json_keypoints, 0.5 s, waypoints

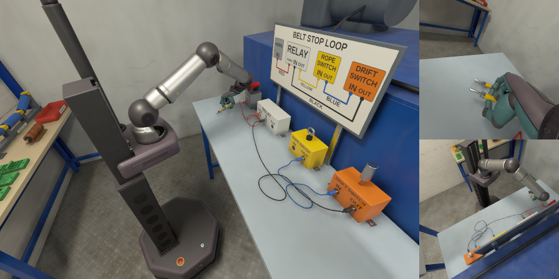R 581 158 33, -14 -5 -99, -31 95 0, 1, tips 18 35 105, 19 57 107, 7 43 65, -10 41 58, -21 40 53. Base. Camera -45 -710 652, 37 69 -62, 83 -55 -11
{"arm": {"points": [597.8, 163.4, 151.3, 584.4, 148.2, 32.6, 578.0, 167.8, 32.6], "thumb": [17.9, 34.7, 105.4], "index": [18.5, 57.0, 107.2], "middle": [6.6, 43.5, 64.9], "ring": [-9.6, 40.8, 57.7], "little": [-21.4, 40.4, 52.6]}, "base": [0.0, 0.0, 0.000]}

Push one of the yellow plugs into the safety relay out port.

{"arm": {"points": [596.7, 90.7, 175.1, 567.9, 88.1, 58.2, 577.1, 106.3, 57.3], "thumb": [19.9, 49.6, 97.6], "index": [21.7, 43.3, 98.4], "middle": [6.6, 44.9, 62.8], "ring": [-10.4, 42.6, 55.6], "little": [-21.2, 40.9, 51.6]}, "base": [-0.1, -0.2, 0.000]}
